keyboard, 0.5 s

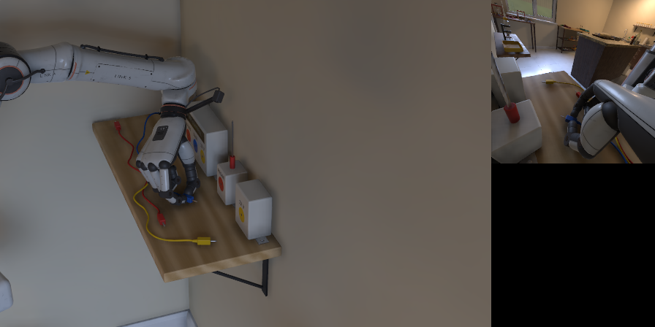R -125 1049 1556, 30 93 -23, -53 -4 -85, 0, tips 24 50 154, 27 79 157, 9 63 91, -14 58 82, -31 58 74. Base. Camera 1050, 1 52 85, 100 -1 0

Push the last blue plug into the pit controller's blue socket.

> a10 r36 w29 q10 thumb -1 -7 3 index -2 7 4 middle 0 1 -1 ring 0 2 -2 little 0 1 -1
